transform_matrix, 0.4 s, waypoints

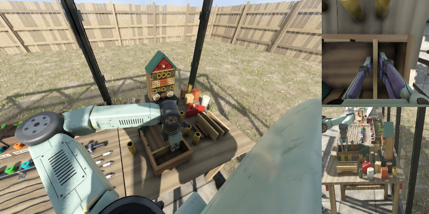R 419 -274 60, -3 -15 -99, -98 18 0, 19. Base. Camera 224 -50 562, 61 -45 -65, -59 -80 0
matrix: -0.180 -0.983 -0.032 0.419 -0.971 0.183 -0.153 -0.274 0.156 0.003 -0.988 0.060; gripper: 0.019
base: 0.000 0.000 0.000

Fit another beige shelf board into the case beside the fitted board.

matrix: -0.180 -0.983 -0.031 0.419 -0.971 0.183 -0.152 -0.274 0.155 0.003 -0.988 0.067; gripper: 0.022
